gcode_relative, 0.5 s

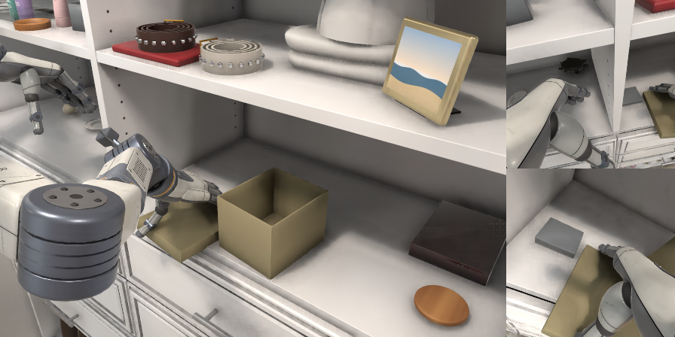R 386 -237 9, 5 22 -98, 99 -10 3, 96, tips 16 -37 106, 24 133 108, 4 135 116, -16 135 107, -37 121 88. L 319 -28 181, 9 -46 -88, -99 -15 -2, 96, tips 15 12 123, 21 -106 124, 4 -106 125, -13 -107 122, -28 -104 102. Camera -56 -760 481, 69 54 -48, 62 -79 0

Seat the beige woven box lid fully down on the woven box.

T1 G91 G1 X-2.6 Y0.1 Z-0.1
T1 M100 (middle) 0.0 6.5 -5.0
T1 M100 (ring) -1.0 6.3 -5.9
T1 M100 (little) -0.2 -1.1 2.2
